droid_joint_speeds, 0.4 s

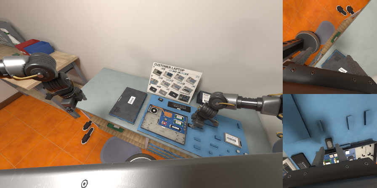R joints 69 61 -107 110 -59 -22 73, 374 -409 887, 0 0 -100, -89 46 0, 36. L joints 106 51 -115 121 -74 2 68, 440 339 1090, 0 0 -100, 100 0 0, 110. Torso joints 892. Base. Camera 125 -12 1582, 62 -3 -78, -5 -100 -1

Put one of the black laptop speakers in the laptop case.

[-0.04, -0.01, 0.00, -0.04, 0.04, -0.01, -0.04, 0.68, 0.00, 0.00, 0.00, 0.00, 0.00, 0.00, 0.00, 0.00, 0.000, 0.000, 0.000, 0.000]
